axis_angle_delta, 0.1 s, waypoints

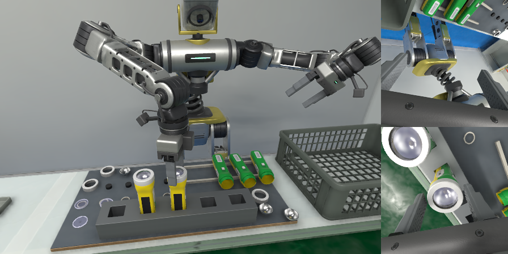R 516 -128 180, 0 0 -100, -95 32 0, 59. L 330 291 290, -35 -60 -72, 35 -80 49, 110. Base. Camera 957 -138 520, -89 10 -44, 12 99 -2

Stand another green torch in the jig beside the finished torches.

right position: -0.1 0.0 0.0; rotation: -0.01 0.11 0.99 0.3
left position: 0.1 -0.7 -0.2; rotation: 0.22 0.27 -0.94 1.6
base: 0.0 0.0 0.0
